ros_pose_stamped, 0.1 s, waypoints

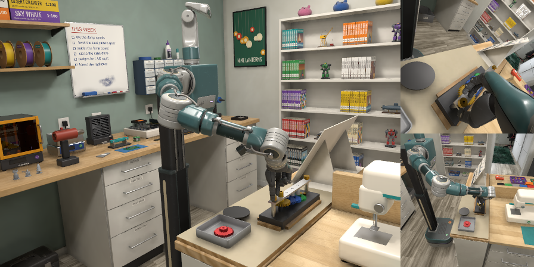R 543 -229 121, -1 0 -100, -31 95 0, 32, tips 15 23 124, 24 70 125, 6 71 125, -10 41 66, -22 39 59. Base. Camera 990 -1192 550, -59 78 -20, 80 60 -5
pose: {position: {x: 0.5432, y: -0.2285, z: 0.1214}, orientation: {x: 0.155, y: -0.988, z: -0.001, w: 0.003}}
gripper: {position: 0.0324}
thumb: {thumb_x: 0.0148, thumb_y: 0.0230, thumb_z: 0.1242}
index: {index_x: 0.0236, index_y: 0.0704, index_z: 0.1252}
middle: {middle_x: 0.0059, middle_y: 0.0705, middle_z: 0.1250}
ring: {ring_x: -0.0098, ring_y: 0.0406, ring_z: 0.0664}
little: {little_x: -0.0216, little_y: 0.0388, little_z: 0.0594}
base: {forward: 0.0000, left: 0.0000, turn_left: 0.000}

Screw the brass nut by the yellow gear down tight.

pose: {position: {x: 0.5437, y: -0.2283, z: 0.1212}, orientation: {x: 0.480, y: -0.877, z: 0.001, w: 0.002}}
gripper: {position: 0.0323}
thumb: {thumb_x: 0.0149, thumb_y: 0.0227, thumb_z: 0.1242}
index: {index_x: 0.0235, index_y: 0.0697, index_z: 0.1253}
middle: {middle_x: 0.0059, middle_y: 0.0706, middle_z: 0.1249}
ring: {ring_x: -0.0098, ring_y: 0.0406, ring_z: 0.0665}
little: {little_x: -0.0205, little_y: 0.0389, little_z: 0.0594}
base: {forward: 0.0000, left: 0.0001, turn_left: 0.001}
